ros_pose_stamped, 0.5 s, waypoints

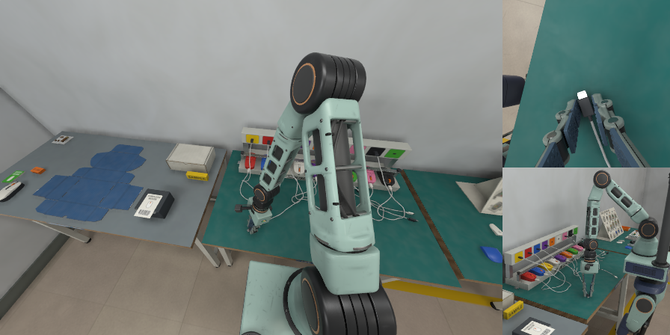R 280 184 23, -9 16 -98, 87 50 0, 21. Base. Camera -4 146 770, 64 9 -76, 14 -99 0
pose: {position: {x: 0.2805, y: 0.1839, z: 0.0229}, orientation: {x: -0.498, y: -0.862, z: -0.047, w: 0.080}}
gripper: {position: 0.0214}
base: {forward: 0.0000, left: 0.0000, turn_left: 0.000}

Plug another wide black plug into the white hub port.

pose: {position: {x: 0.2839, y: 0.1786, z: 0.0225}, orientation: {x: -0.501, y: -0.861, z: -0.045, w: 0.078}}
gripper: {position: 0.0219}
base: {forward: -0.0001, left: 0.0001, turn_left: 0.000}
